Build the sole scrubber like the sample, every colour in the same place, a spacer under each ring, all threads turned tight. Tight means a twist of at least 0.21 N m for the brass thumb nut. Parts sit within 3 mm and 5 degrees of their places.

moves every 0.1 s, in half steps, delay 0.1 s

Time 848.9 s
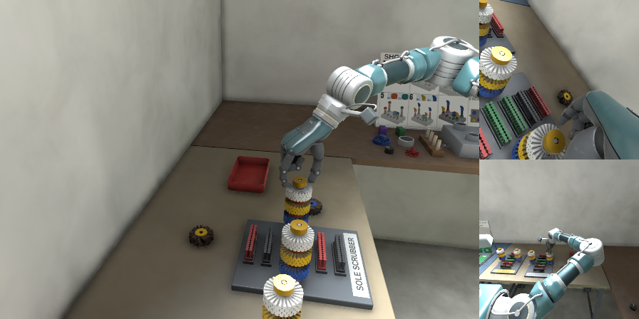C527 R534597414501600500405501470029t515517624i514580625m506543574r490540566l478539559e627541464

R520500504
R535498508
R529496519
R514500525i501497500
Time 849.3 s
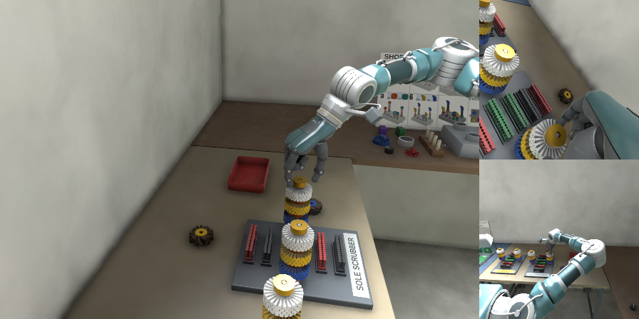C527 R537597415501600500405501470029t515517624i514579626m506543574r490540566l478539559e630542466

R514502525i501492499
R521502520i501490499
R529502509i501489499
R531502495i502489499
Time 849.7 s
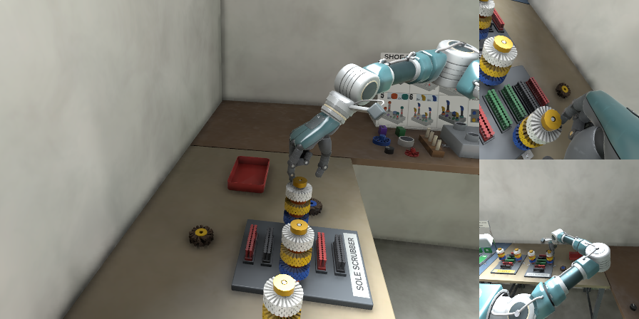C527 R540597420501600500405501470030t515517624i514582625m506543574r490540566l478539559e634544469

R528502481i502490499e513494504
R521502471i502494500
R512502466
R504504464i501502501
